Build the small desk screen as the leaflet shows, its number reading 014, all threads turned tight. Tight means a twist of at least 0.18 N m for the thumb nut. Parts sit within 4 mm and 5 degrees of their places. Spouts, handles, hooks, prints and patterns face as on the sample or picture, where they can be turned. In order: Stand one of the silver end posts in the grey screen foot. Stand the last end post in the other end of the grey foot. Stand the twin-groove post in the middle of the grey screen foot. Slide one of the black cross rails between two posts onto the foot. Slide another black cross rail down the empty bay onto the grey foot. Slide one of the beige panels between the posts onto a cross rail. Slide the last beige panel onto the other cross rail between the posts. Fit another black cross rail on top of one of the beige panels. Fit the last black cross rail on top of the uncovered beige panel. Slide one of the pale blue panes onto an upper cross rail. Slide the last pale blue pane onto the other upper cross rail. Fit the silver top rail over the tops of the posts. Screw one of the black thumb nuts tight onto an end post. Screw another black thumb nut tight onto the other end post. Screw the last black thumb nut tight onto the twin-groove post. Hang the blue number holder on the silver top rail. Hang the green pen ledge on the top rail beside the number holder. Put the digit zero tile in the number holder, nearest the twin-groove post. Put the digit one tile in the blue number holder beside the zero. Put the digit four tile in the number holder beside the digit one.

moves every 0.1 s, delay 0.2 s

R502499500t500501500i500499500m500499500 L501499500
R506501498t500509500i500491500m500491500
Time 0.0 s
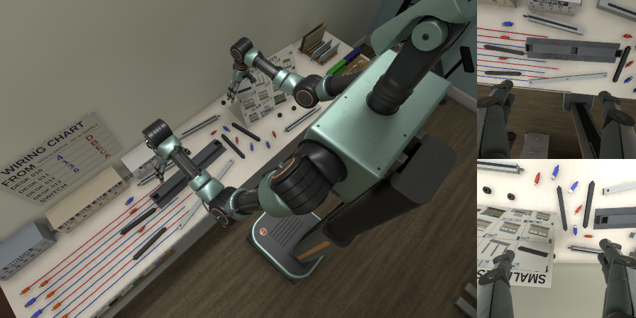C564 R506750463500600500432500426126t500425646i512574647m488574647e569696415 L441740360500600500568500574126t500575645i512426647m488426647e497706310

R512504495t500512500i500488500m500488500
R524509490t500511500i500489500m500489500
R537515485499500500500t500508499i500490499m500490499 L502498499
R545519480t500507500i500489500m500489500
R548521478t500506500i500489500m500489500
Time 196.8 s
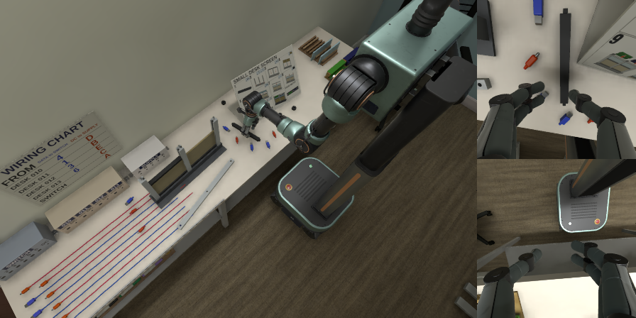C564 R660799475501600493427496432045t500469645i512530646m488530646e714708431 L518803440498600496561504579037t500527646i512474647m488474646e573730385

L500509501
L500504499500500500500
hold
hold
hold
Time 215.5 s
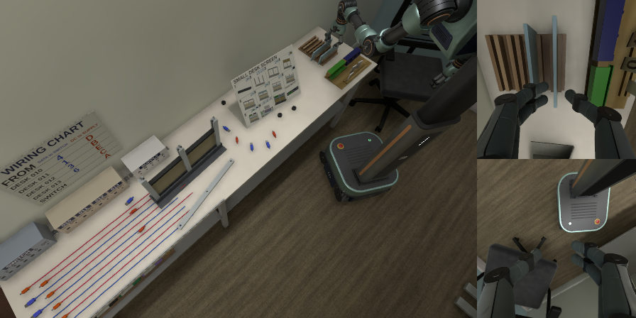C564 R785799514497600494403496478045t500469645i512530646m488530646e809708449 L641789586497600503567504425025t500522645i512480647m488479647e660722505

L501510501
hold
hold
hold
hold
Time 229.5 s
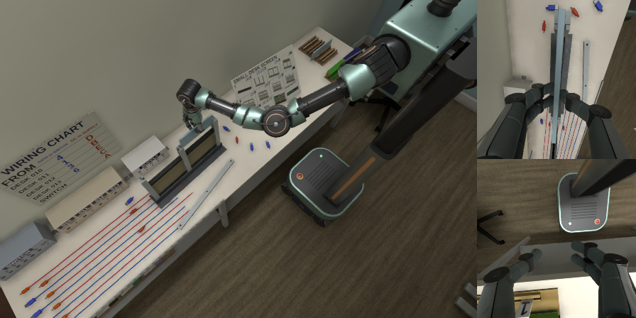C564 R682799496501600493426496432045t500469645i512530646m488530646e735708451 L457744405494600501573505432002t500510645i512491646m488491646e536690380

L501522499502500499500
L501520499
L501515500
L502509500
L502504500
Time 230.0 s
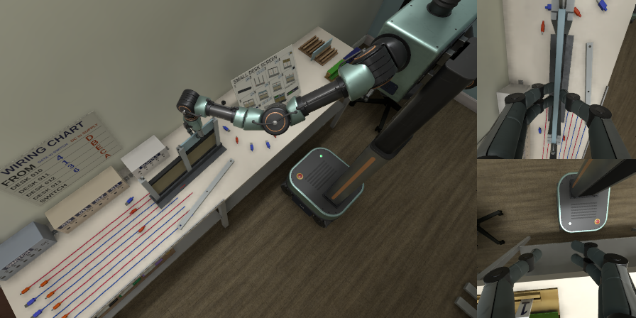C564 R682799496501600493426496432045t500469645i512530646m488530646e735708451 L456755404496600505574506432002t500510645i512492646m488491646e536692383

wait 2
L501498500t500487494i500512495m500510496
Lt500496498i500504498m500504498
Lt500501500i500499500m500499500
L502497500t500502500i500498500m500498500
Lt500503500i500497500m500497500
L501496500t500504500i500496500m500496500
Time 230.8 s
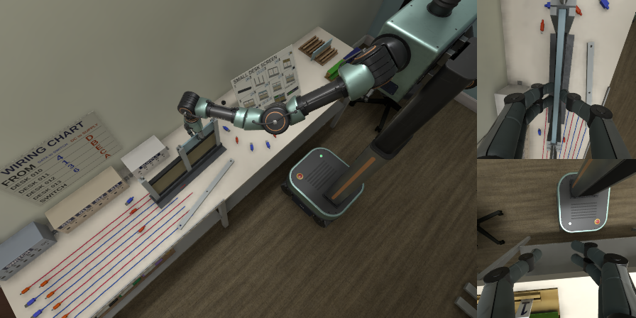C564 R682799496501600493426496432045t500469645i512530646m488530646e735708451 L456757404496600504574506432004t500512645i512491646m488491646e536692384

L501491500t500507500i500492500m500493500
L502484500t500503500i500495500m500496500
L506476504t500505500i500493500m500493500
L511469509
L520467517t500503500
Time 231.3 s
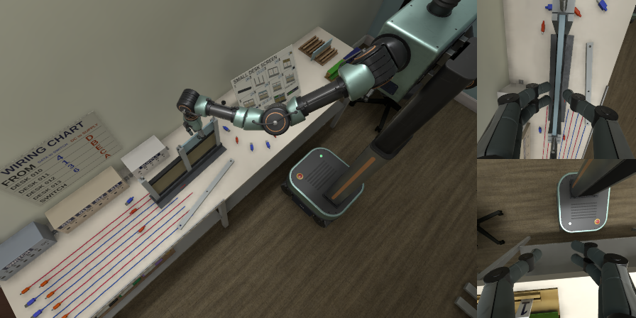C564 R682799496501600493426496432045t500469645i512530646m488530646e735708451 L456752404496600504574506433018t500518645i512483647m488484646e536692382

L529468525
L536469531
L537471532
L533474529
L526479523
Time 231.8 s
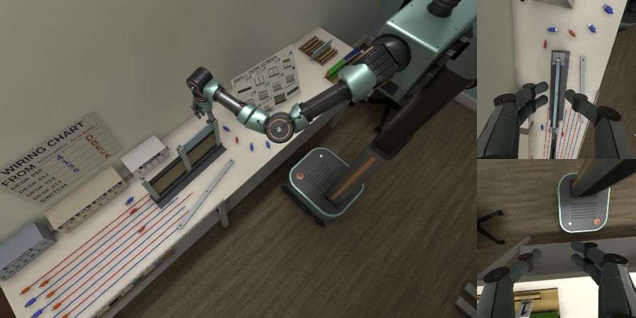C564 R682799496501600493426496432045t500469645i512530646m488530646e735708451 L469736416495600504573506432025t500521645i512479647m488479646e539692374

L516486515
L507493507
hold
L502499500
hold
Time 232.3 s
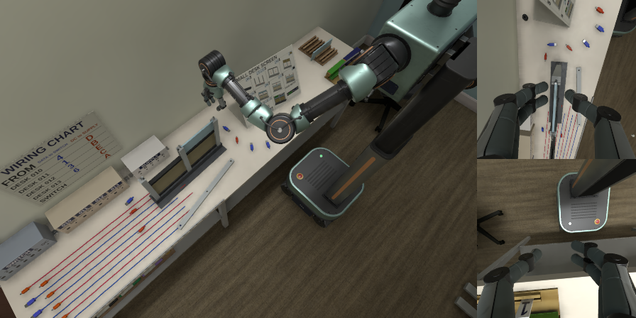C564 R682799496501600493426496432045t500469645i512530646m488530646e735708451 L478729425496600504573506432025t500521645i512479647m488479646e539693374

hold
L501499500
B499494500
B497482500
B495468500
B494456500
